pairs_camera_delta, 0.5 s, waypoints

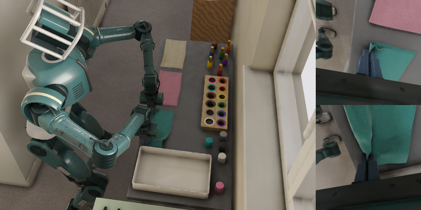R -54 173 1701, 6 67 74, 98 8 -15, 3. L -25 32 1828, 5 67 74, 99 8 -15, 2. Base. Camera 1399, 0 -67 -75

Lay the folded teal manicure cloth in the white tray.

R: position x=+25 y=-103 z=-124 rotation rx=+0.4 ry=+2.8 rz=+8.2 grip=-3 | L: position x=+60 y=-98 z=-128 rotation rx=+0.4 ry=+2.6 rz=+7.5 grip=-2 | base forward=+0 left=+0 turn_left=+0.0
